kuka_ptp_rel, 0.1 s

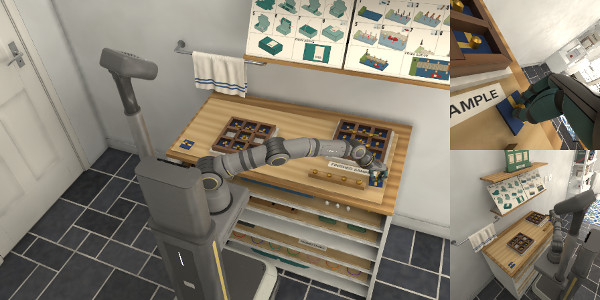R joints 64 66 16 45 -30 35 24, 414 -559 29, 1 0 -100, 40 -92 0, 6, tips 13 29 105, 18 49 106, 3 47 106. Torso joints 445. Base. Camera -837 -626 1341, 63 38 -68, 43 -90 -11

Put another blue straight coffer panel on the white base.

GRIP(0.0)
